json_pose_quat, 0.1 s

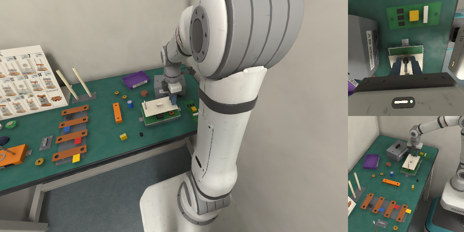R 466 -37 82, 0 0 -100, -100 0 0, 25. Camera -4 124 555, 60 -22 -77, -34 -94 0
{"arm": {"position": [0.466, -0.037, 0.082], "rotation": [0.001, -0.707, 0.707, -0.002], "gripper": 0.025}}

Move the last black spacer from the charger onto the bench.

{"arm": {"position": [0.466, -0.037, 0.081], "gripper": 0.000}}
